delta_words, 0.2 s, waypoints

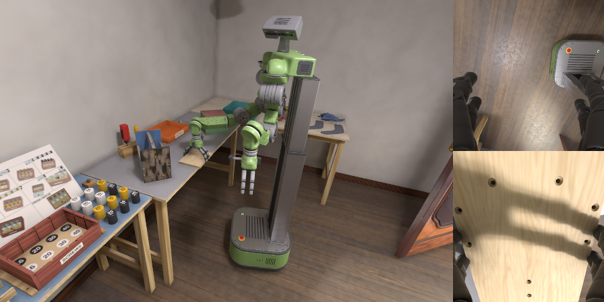R -168 810 1411, 0 100 -1, 94 0 -35, 126, tips 19 -86 138, 18 84 139, -18 84 139, -18 -86 138. L 126 619 872, 0 100 0, 8 0 100, 126, tips 18 74 147, 18 -74 147, -18 -74 147, -18 74 147. Base. Camera 1620, 2 47 88, 100 -5 0

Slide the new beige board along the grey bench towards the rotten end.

R right 22 down 2 near 9 tipright 1t500532509i500449509m500448509r500559509 L right 0 tipaway 0 B500500500
